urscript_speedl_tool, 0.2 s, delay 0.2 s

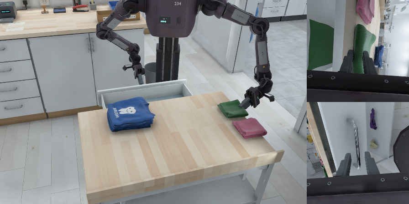R -67 988 1661, 25 50 -83, -14 86 48, 30. L 498 898 1269, -75 33 -57, -34 -94 -10, 21. Base. Camera 1713, 1 56 83, 100 -2 0

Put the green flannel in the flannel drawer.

speedl(in_tool([0.000, 0.000, 0.000, 0.00, 0.00, 0.00]), a=5) # right
rq_move(186) # right
speedl(in_tool([0.000, 0.004, 0.002, 0.00, 0.00, 0.00]), a=5) # left
rq_move(213) # left
set_base([0.000, 0.000, 0.00])
